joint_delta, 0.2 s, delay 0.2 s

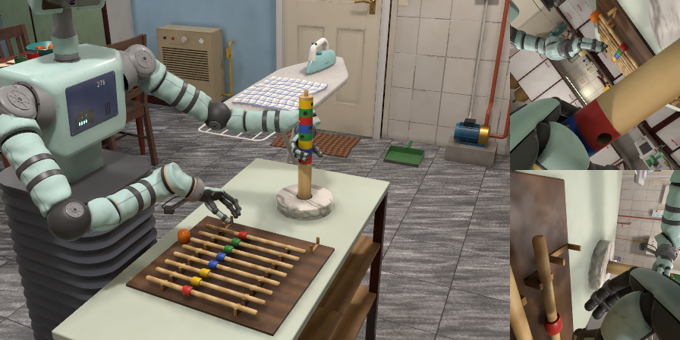R joints 49 26 -69 103 23 -56 6, 463 62 898, 74 -1 -67, 1 100 0, 22, tips 13 22 104, 18 57 106, 3 57 105. L joints 36 36 8 53 145 -103 -133, 590 311 1000, 83 -53 -17, 52 85 -10, 36, tips 12 -15 104, 18 -63 105, 3 -63 105. Torso joints 306. Base. Camera 1142 -1078 1657, -42 80 -42, 89 46 -2

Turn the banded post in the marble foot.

R500500500500500500500499t500500500m500500500 L410458543638365683462501t500500500i500500500m500499500
